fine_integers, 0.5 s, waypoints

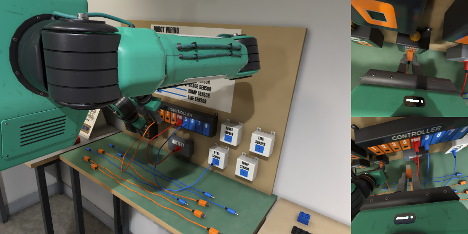R 562 38 1023, 58 0 -82, -1 -100 0, 15. L 644 194 884, 58 1 -82, 0 -100 -1, 15. Base. Camera -146 -589 1385, 75 57 -35, 62 -79 5
56214,3835,102285,29930,-97,9532,1485,64404,19408,88394,-29860,81,-9506,1485,0,0,0

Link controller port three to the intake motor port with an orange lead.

56277,3801,102318,29931,-99,9526,22,64483,19395,88389,-29857,47,-9659,2985,-17,13,-3
